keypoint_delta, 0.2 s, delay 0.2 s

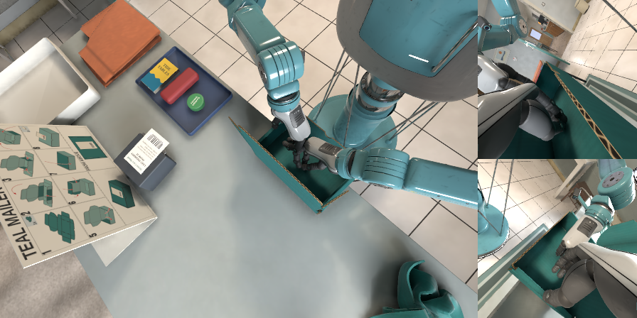R 26 587 249, -33 93 14, 60 32 -73, 36, tips 13 19 124, 21 69 126, 4 69 125. L 78 644 182, -37 92 -13, 62 14 -77, 0, tips 12 -40 122, 22 -46 124, 4 -51 125. Base. Camera 1463, -15 94 30, 99 15 0

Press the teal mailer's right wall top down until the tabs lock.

R490461504492500511526510476t504491500i500520499m500517500 L501516499508502498508503498t502498499i502496502m500500500 B500500500
